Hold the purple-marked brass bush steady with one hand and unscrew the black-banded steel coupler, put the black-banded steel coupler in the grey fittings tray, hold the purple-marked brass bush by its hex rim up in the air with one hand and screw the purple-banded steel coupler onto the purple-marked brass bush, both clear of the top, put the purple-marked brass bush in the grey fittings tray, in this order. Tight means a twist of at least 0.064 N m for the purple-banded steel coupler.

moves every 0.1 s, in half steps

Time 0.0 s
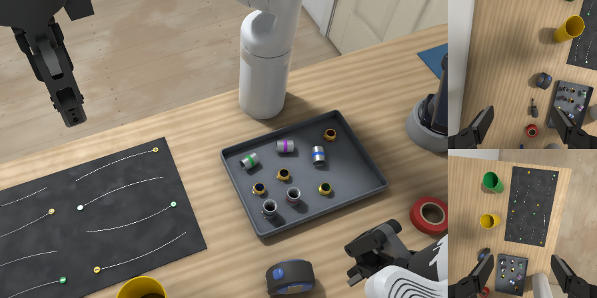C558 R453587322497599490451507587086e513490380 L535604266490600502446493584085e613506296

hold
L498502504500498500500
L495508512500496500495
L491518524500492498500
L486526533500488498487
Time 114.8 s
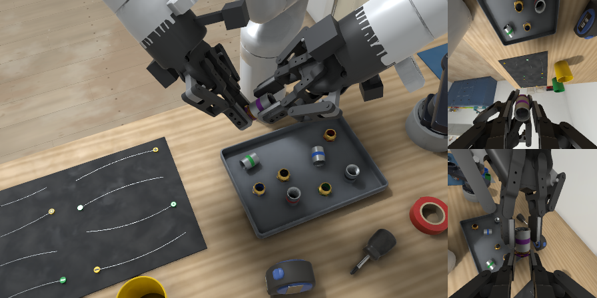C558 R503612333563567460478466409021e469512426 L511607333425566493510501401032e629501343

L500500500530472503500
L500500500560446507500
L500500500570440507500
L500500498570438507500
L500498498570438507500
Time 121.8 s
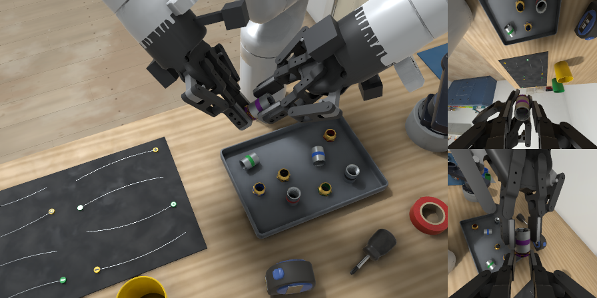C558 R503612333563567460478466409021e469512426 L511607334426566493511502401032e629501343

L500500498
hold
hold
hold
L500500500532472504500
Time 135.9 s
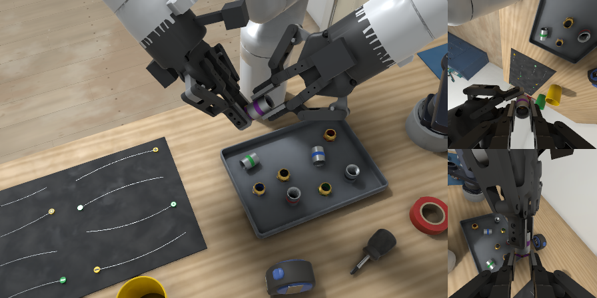C558 R503612333563567460478466409021e469512426 L511607333425566493543540419022e629501343

L498500500426564492500
L500500500432560493510
L500500500458536496500
L498500500486512499500
hold
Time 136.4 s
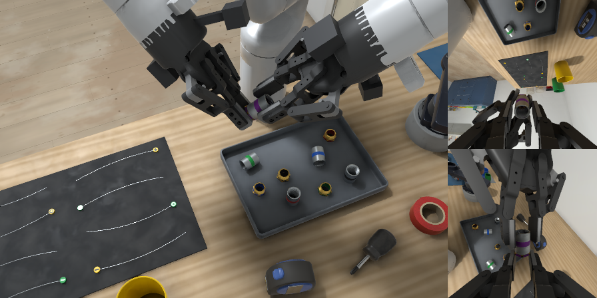C558 R503612333563567460478466409021e469512426 L511606333425566493511501401032e629501344

hold
hold
hold
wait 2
L502500500532472502500
L502500500564442505500
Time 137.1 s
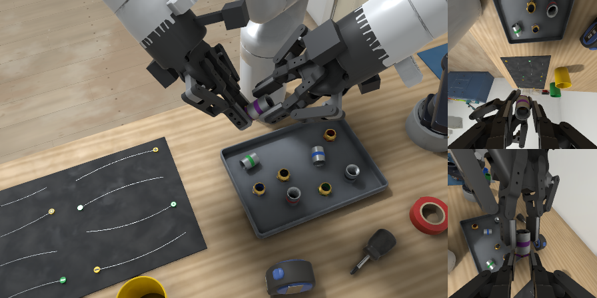C558 R503612333563567460478466409021e469512426 L511607333426567493526519405032e629501342

L500498498574434508500
L500502500574434508500
L500500500574434508500
L500498502574434510500
L500498498574434508500
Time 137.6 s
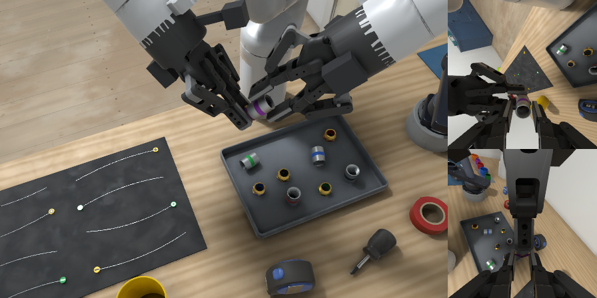C558 R503612333563567460478466409021e469512426 L511607333426566492566571473032e629501343

L500502500574436508500
L500498500574434510500
L502502502574436508500
L500500500574436508500
L498498496574434508500
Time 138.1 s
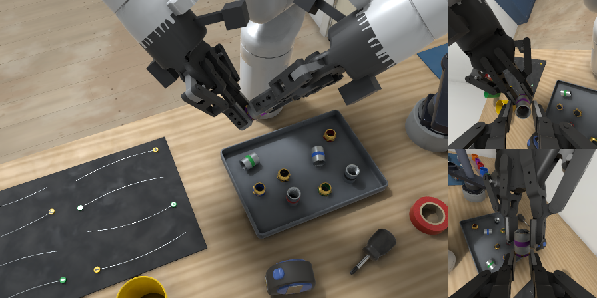C558 R503612333563567460478466409021e469512426 L511607333426566493547560565032e629501343

L500498502574434508500
L500500500572434507500
L500500502572436507500
L500500500574436508500
L500500498574434508500
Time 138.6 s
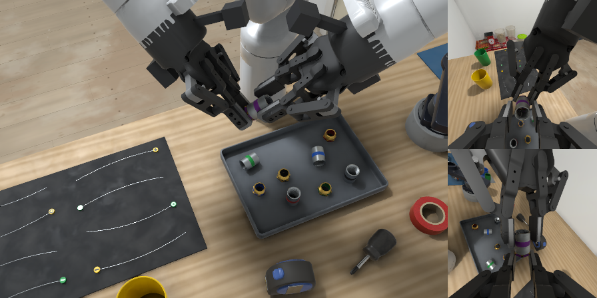C558 R503612333563567460478466409021e469512426 L511606333425566493487496599032e629501343

L500500500572434507500
L500500502572434507500
L500500500574436508500
L500502498574436508500
L500500498574434508500
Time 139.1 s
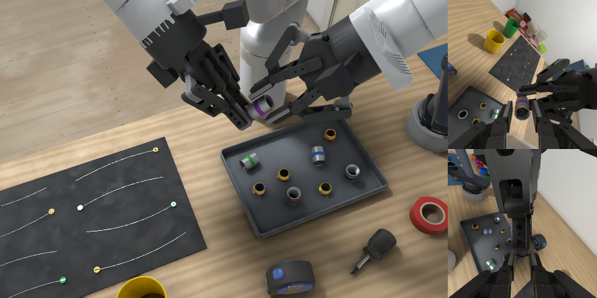C558 R503612333563567460478466409021e469512426 L511607333425566493442440555032e629501343

L502500502574434508500
L500500500572434507500
L500500500572436505500
L500500500574436508500
L500500500572436507500
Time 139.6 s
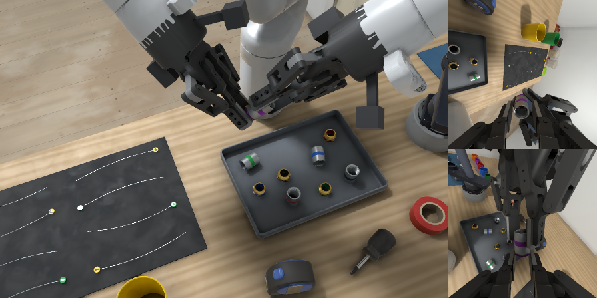C558 R503612333563567460478466409021e469512426 L511606333425566493444432453032e629501343

L500500500568440505500
L500500502544462504500
hold
hold
L500498498498502500468
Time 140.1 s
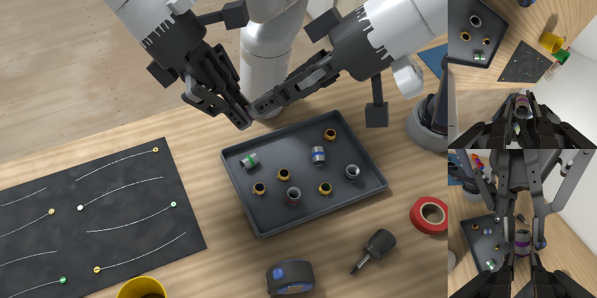C558 R503612333563567460478466409021e469512426 L511606334426566493460447425032e630501344

hold
L500500500500500500500
hold
L498500498496502500500
L498500498472524497500
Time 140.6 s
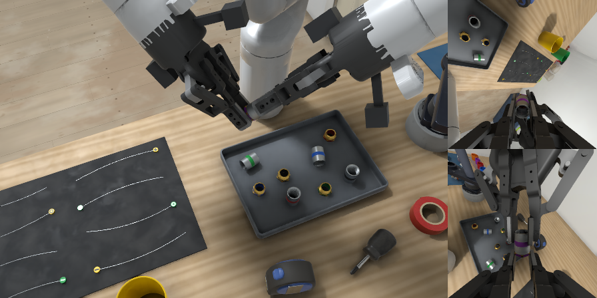C558 R503612333563567460478465409021e469512426 L511606334426566493457444429022e630501345

L500500500444550495500
L500500500430562493500
L498500500426566492500
L498500500426566494500
L500500498426566494500
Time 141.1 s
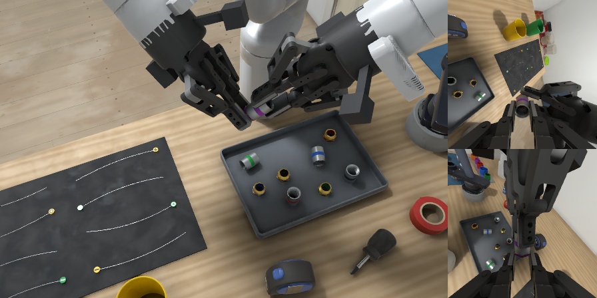C558 R503612333563567460478466409021e469512426 L511607333426566493433427514022e629501343

L500500500426564492500
L498500500428564493500
L498500500428566493500
L498500500426566494500
L498500500426566494500
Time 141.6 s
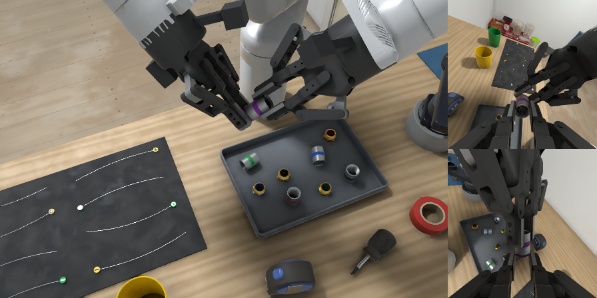C558 R503612333563567460478466409021e469512426 L511607333426566493466472590022e629501343

L498500500426566492500
L498500500428564493500
L500500500428564493500
L500500500426566492500
L498500500428566493500
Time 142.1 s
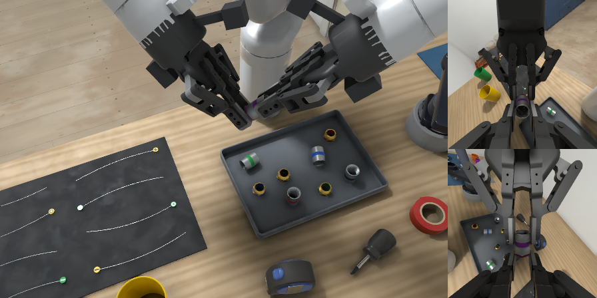C558 R503612333563566460478466409021e469512426 L511607333426566493528541587022e629501344

L498500500438556493500
L498500500448546495500
L500500500454542496500
L500500498454540496500
L500500498454540496500
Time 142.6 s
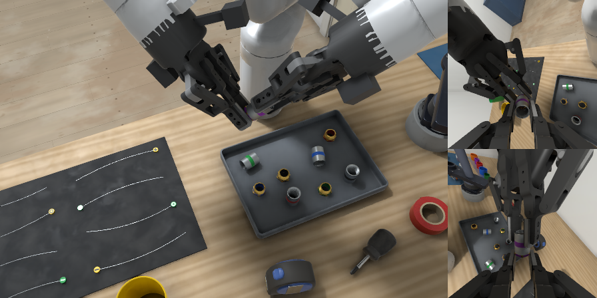C558 R503612333563566459478465409021e469512426 L511607333425566493559571538022e629501343

L498500500452542496500
L498500500454542496500
L500500500456540496500
L500500500466530496500
L500500500478518497500
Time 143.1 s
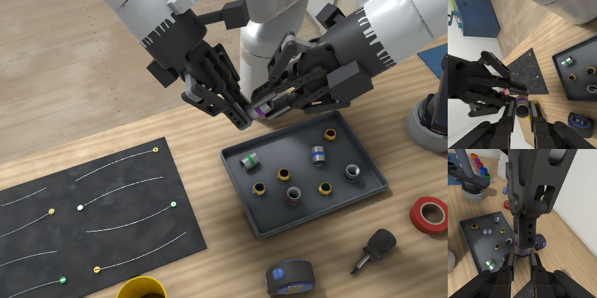C558 R503612333563566460478465409021e469512426 L511607333426566493567573488022e629501343

L498500502488510499500
L498500502494506500500
L500500502
hold
hold
R500500500500500500529
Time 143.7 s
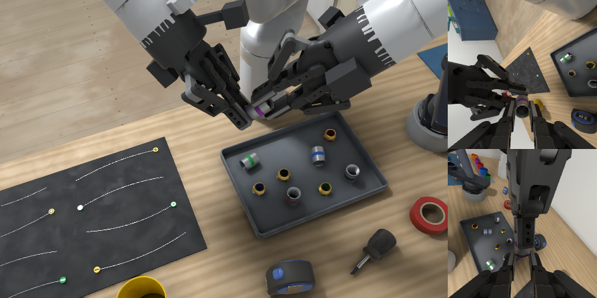C558 R503612333563566460478465409021e469512426 L511607333426567493567572482022e629501343

hold
hold
hold
hold
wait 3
R500500500500500500460
